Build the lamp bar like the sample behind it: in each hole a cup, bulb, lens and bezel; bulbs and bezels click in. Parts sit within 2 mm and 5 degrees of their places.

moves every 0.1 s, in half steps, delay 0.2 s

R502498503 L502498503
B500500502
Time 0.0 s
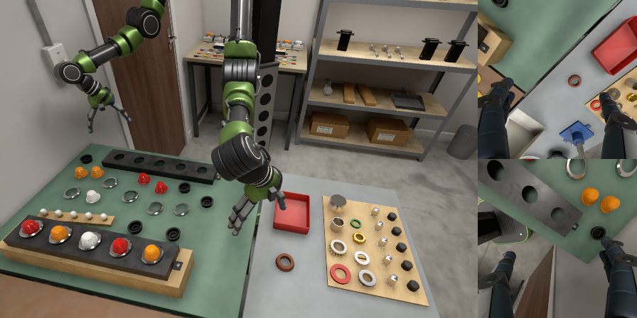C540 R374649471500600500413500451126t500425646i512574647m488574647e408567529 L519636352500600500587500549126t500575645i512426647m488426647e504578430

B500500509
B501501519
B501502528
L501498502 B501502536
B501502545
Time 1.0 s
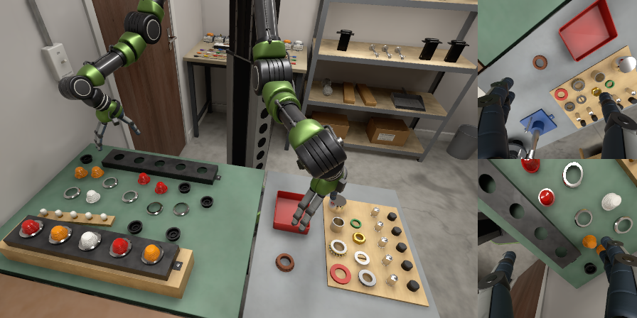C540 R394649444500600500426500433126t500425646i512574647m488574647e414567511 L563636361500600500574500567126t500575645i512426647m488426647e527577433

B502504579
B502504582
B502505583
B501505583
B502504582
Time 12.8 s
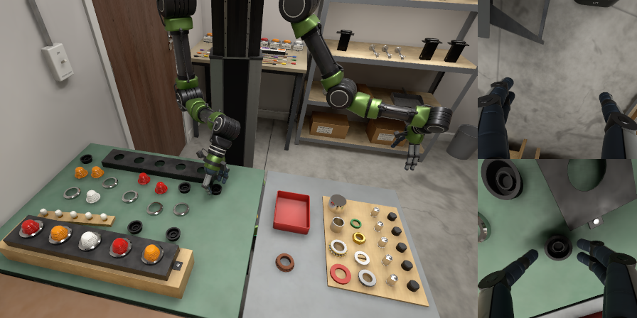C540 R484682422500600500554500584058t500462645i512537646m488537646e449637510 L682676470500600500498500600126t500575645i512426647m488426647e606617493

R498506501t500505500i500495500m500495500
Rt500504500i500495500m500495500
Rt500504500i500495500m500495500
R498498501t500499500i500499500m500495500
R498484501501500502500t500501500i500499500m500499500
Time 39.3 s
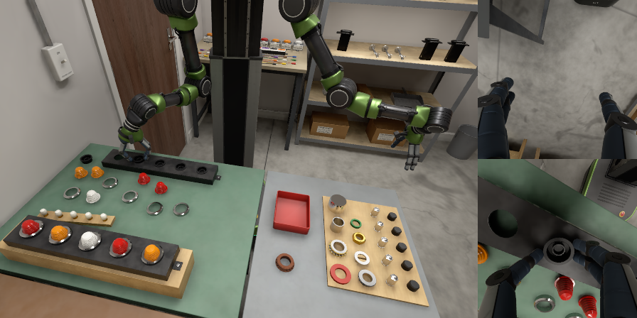C540 R400679456501600501593499537046t500469646i512533647m488532647e455635538 L682676470500600500498500600126t500575645i512426647m488426647e606617493

R420466507500510500500i500506500
R390476508498510501500
R373488511501512502500
R365500512501512502500
R363506513501512502500
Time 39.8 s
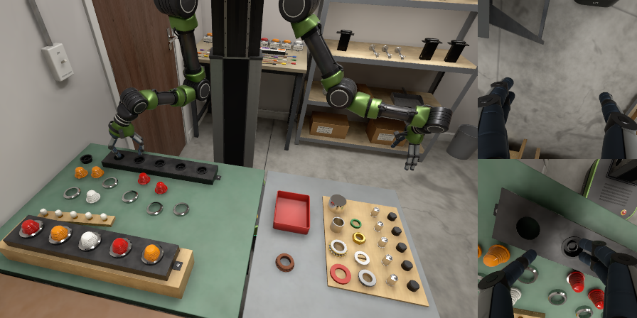C540 R390673457501600500594499533066t500458646i512541647m488541647e454636532 L682676470500600500498500600126t500575645i512426647m488426647e606617493

R363512513498514501500
R365514512499514503500
R366518511499514503500
R372520510499512503500
R391522510498510501500
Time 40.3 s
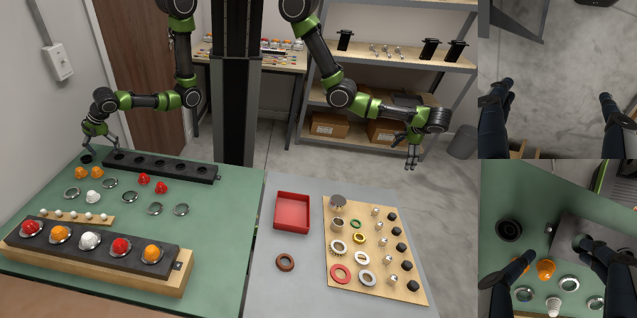C540 R361675459501600500597499524066t500458646i512541647m488541647e441638515 L682676470500600500498500600126t500575645i512426647m488426647e606617493

R412522509500510500500
R446518507
R472514503
hold
R497502502499500503500
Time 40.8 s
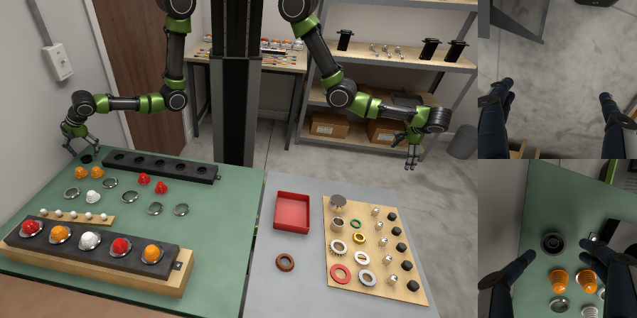C540 R343679460501600500598499518066t500458646i512541647m488541647e431636510 L682676470500600500498500600126t500575645i512426647m488426647e606617493

hold
hold
hold
hold
hold
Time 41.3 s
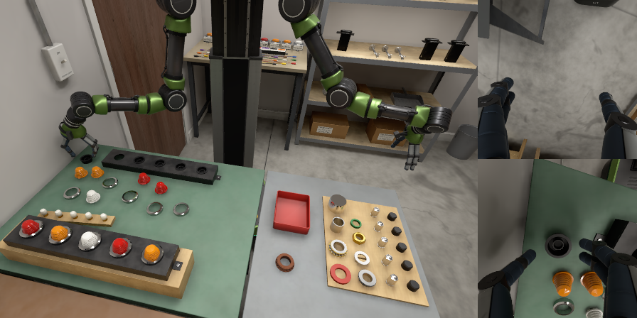C540 R341679460500600500599500517066t500458646i512541647m488541647e431636509 L682676470500600500498500600126t500575645i512426647m488426647e606617493

R500502500
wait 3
R499508503t500504500i500496500m500496500
R499518503t500505500i500495500m500495500
R499524503i500495500m500495500
R499526503t500505500i500495500m500495500
R499520503t500505500i500495500m500495500
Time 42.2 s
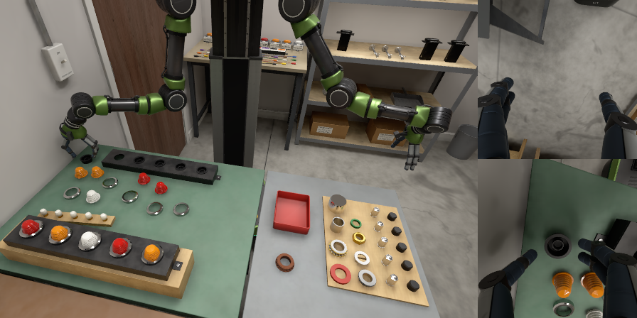C540 R342681460500600500599500517061t500461646i512539647m488539647e431636510 L682676470500600500498500600126t500575645i512426647m488426647e606617493

R499514503t500505500i500495500m500495500
Rt500506500i500495500m500495500
Rt500506500i500495500m500495500
Rt500506500i500495500m500495500
R500498500t500501500i500494500m500494500
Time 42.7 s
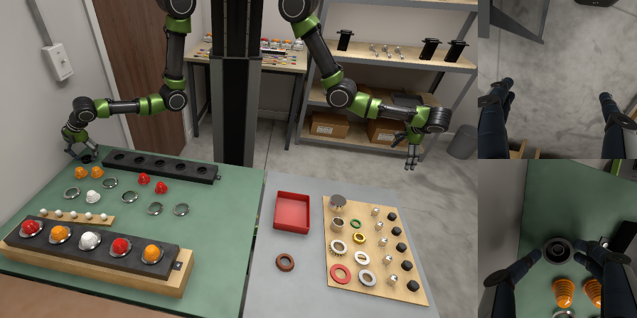C540 R342685460500600500599500517045t500469646i512531647m488531647e431637510 L682676470500600500498500600126t500575645i512426647m488426647e606617493

R503484501502500499500t500504499i500498499m500498499
R512466500503500501500t500505498i500498499m500498499
R538448500505498501500
R570442500505496501500t500504499
R600448500507496500500i500497499m500497499
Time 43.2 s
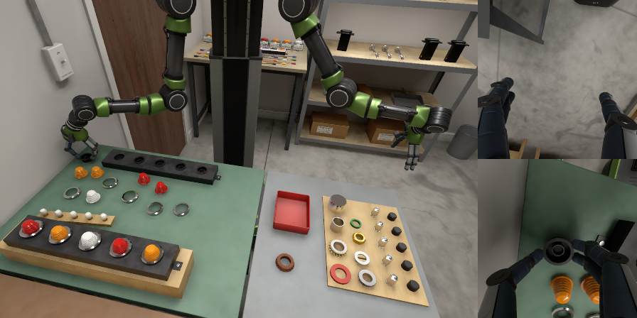C540 R343682460500600501599500517042t500471645i512530647m488530647e431637510 L682676470500600500498500600126t500575645i512426647m488426647e606617493

R619460500507496500500
R627474500510496501500
R627486500
R610496501509496499500
R588504503507498500500
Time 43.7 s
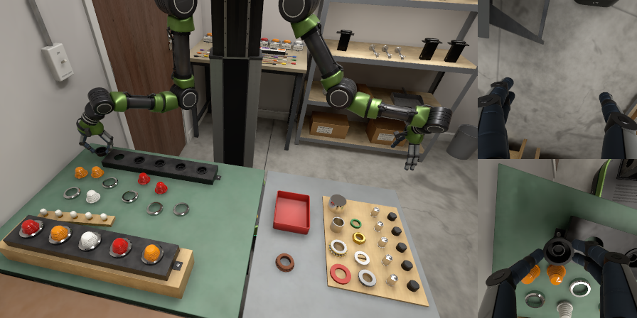C540 R364673460498600506598501520042t500471645i512530646m488530646e442638516 L682676470500600500498500600126t500575645i512426647m488426647e606617493

R555508502
R526510501
hold
hold
hold
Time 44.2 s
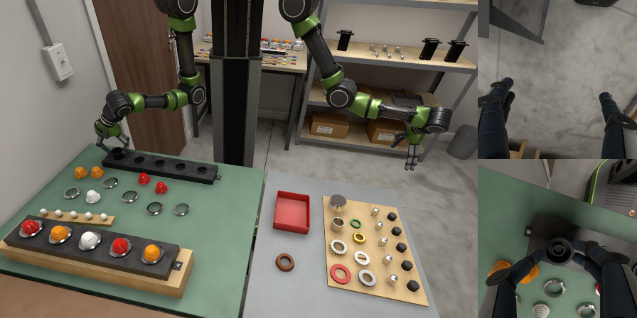C540 R378674460497599510598501521042t500471645i512530646m488530646e449637524 L682676470500600500498500600126t500575645i512426647m488426647e606617493

hold
R498508504
R496516505502500499500
R496520505
R497518502
R497514499
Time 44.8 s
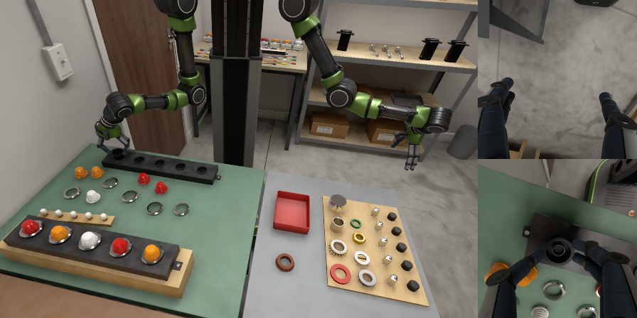C540 R378676460498599511598500521042t500471645i512530646m488530646e449637524 L682676470500600500498500600126t500575645i512426647m488426647e606617493

R499510498497500499500
R500508500495500499500
R498508504489500497500
R497510507484500496500
R496510509484500496500
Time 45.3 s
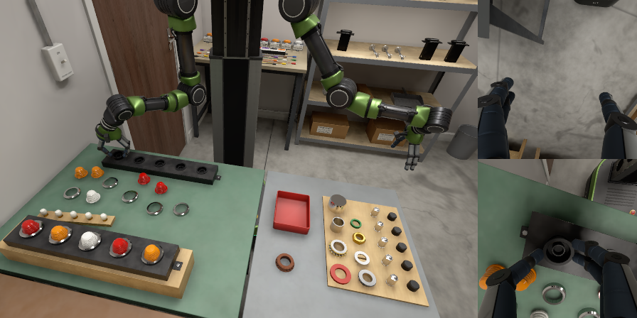C540 R378678460498600509598500521042t500471645i512530646m488530646e449637524 L682676470500600500498500600126t500575645i512426647m488426647e606617493

R497506507486500497500
hold
hold
hold
hold
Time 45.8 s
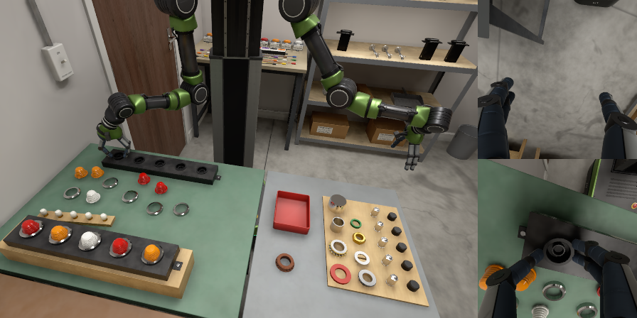C540 R378679460500600500598500521042t500471645i512530646m488530646e452637527 L682676470500600500498500600126t500575645i512426647m488426647e606617493

Rt500502500i500498500m500498500
R499500503500498500500t500499500i500499500m500499500
Rt500499500i500502500m500502500
R498498501t500497500i500503500m500503500
R500484493500494500500
R503468477500490500500t500497500i500501500m500501500
R510462443500484500500
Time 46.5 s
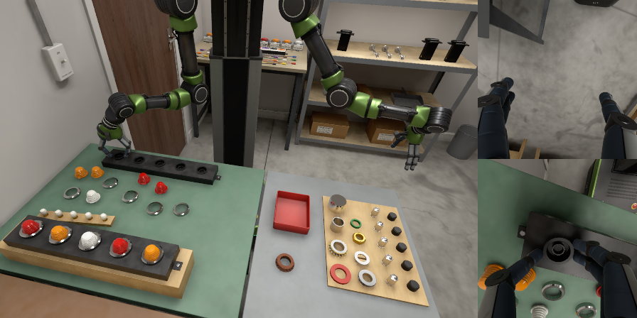C540 R378679460500600500597500522047t500468646i512532646m488532647e452637527 L682676470500600500498500600126t500575645i512426647m488426647e606617493

R517466408500478500500
R522474379500472500500
R527482364499470498500
R529488359499468498500
R529492356499466498500
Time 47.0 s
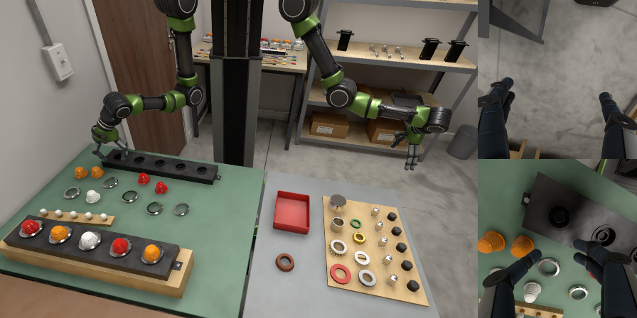C540 R381673442500600501593500537049t500467646i512532646m488532647e444638518 L682676470500600500498500600126t500575645i512426647m488426647e606617493

R529496356497466499500
R529498356497466499500
R529500356497466499500
R529502356498466501500
R530504357497468499500
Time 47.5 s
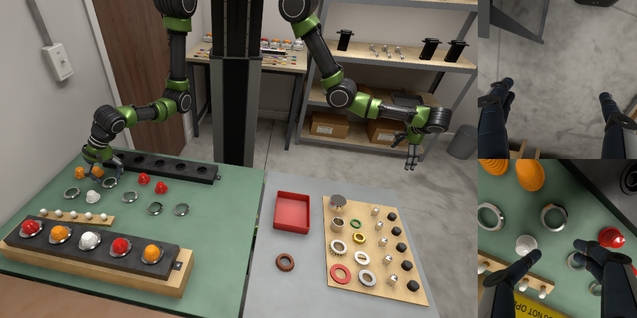C540 R387672416500600501583500556049t500467646i512532646m488532647e437636503 L682676470500600500498500600126t500575645i512426647m488426647e606617493

R529506363497468499500
R525508379499472498500
R521508403499474498500
R510508440498482501500
R506508471
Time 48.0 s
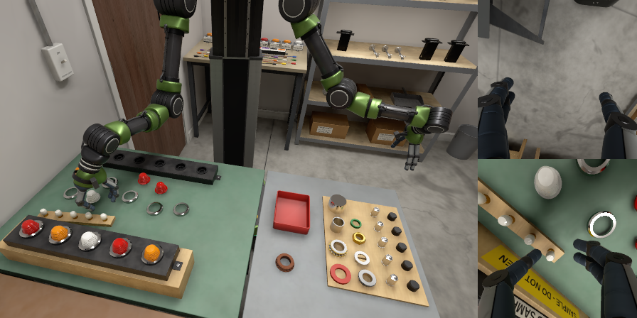C540 R392673388500600501569499572049t500467646i512532646m488532647e432630483 L682676470500600500498500600126t500575645i512426647m488426647e606617493

hold
hold
R498500501499500498500
hold
hold
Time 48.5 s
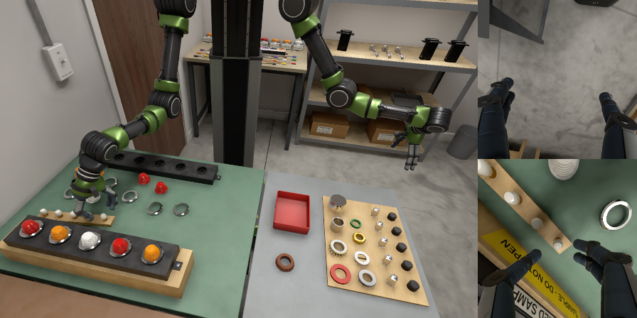C540 R394675382500600500564500577049t500467646i512532646m488532647e431628478 L682676470500600500498500600126t500575645i512426647m488426647e606617493

R497500502
R497506502t500505500i500495500m500495500
R495518503
R495528503t500505500i500495500m500495500
R497534502t500505500i500495500m500495500
R497530502t500505500i500495500m500495500
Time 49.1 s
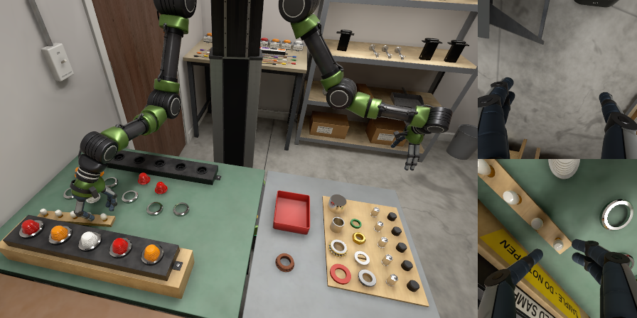C540 R393676382500600500564500577041t500470646i512529646m488528647e431628478 L682676470500600500498500600126t500575645i512426647m488426647e606617493

R498522501t500505500i500495500m500495500
Rt500505500i500495500m500495500
R499506503t500505500i500495500m500495500
Rt500505500i500495500m500495500
Rt500505500i500495500m500495500
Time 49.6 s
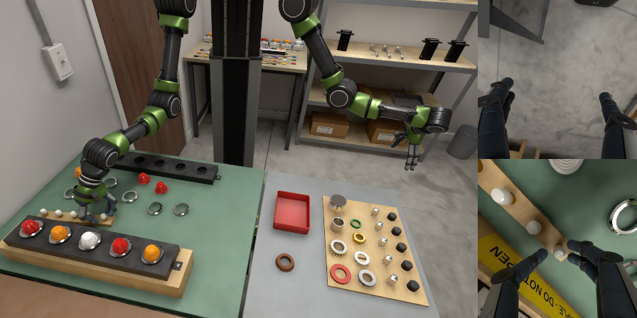C540 R393681382500600500564500577026t500478646i512521646m488521647e431628478 L682676470500600500498500600126t500575645i512426647m488426647e606617493

Rt500505500i500495500m500495500
Rt500505500i500495500m500495500
Rt500505500i500495500m500495500
Rt500501500i500495500m500495500
R498488501t500502499i500499499m500499499
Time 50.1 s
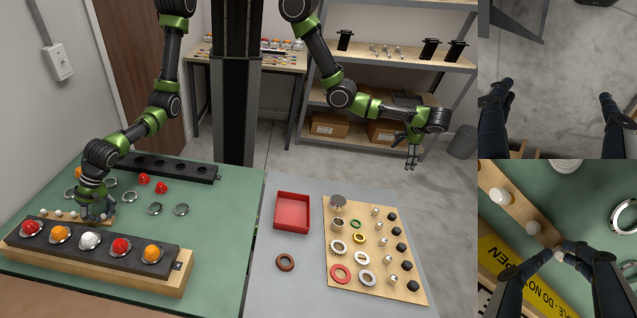C540 R393681382500600500564500577013t500485646i512515647m488515647e431628478 L682676470500600500498500600126t500575645i512426647m488426647e606617493

R498470501t500506497i500497498m500497498
R514454515500498500500t500510496i500495498m500495498
R543450540i500494498m500494498
R573456563500496500500
R594466581m500493497
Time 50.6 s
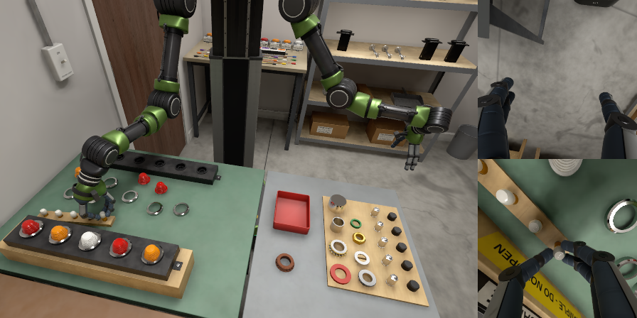C540 R394677383500600500564500577010t500487645i512514646m488514647e432629480 L682676470500600500498500600126t500575645i512426647m488426647e606617493

R605474588500496500500
R610482592502496499500i500493497
R608488593502496499500
R609490595502496499500
R609492595502496499500
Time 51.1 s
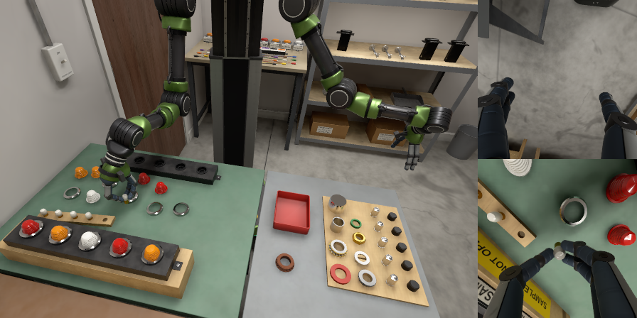C540 R414671399500600499562501578009t500487645i512513646m488513646e441635498 L682676470500600500498500600126t500575645i512426647m488426647e606617493

R611494594502494499500
R611494594
R608496593499494498500
R608498593
R608500593501496497500
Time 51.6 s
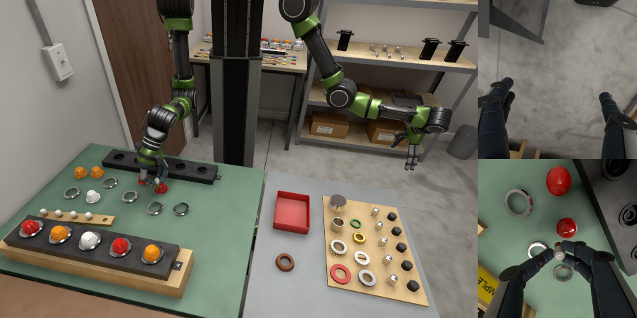C540 R437669417499600500560501580009t500487645i512513646m488513646e444638516 L682676470500600500498500600126t500575645i512426647m488426647e606617493

R608502593502496499500
R607504592502496499500
R598508583502496499500
R582512569502496499500
R559516551
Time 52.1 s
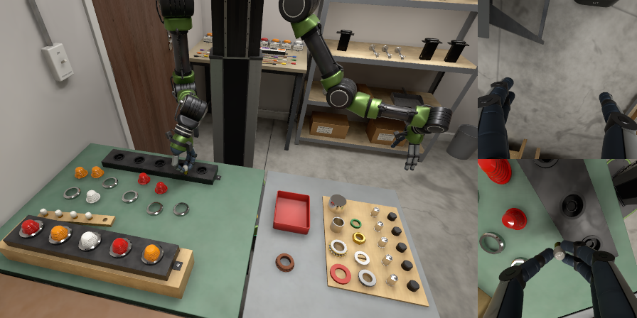C540 R459669436499600500557501582009t500487645i512513646m488513646e439637529 L682676470500600500498500600126t500575645i512426647m488426647e606617493

R534514529
R513510513
hold
R499502503
hold
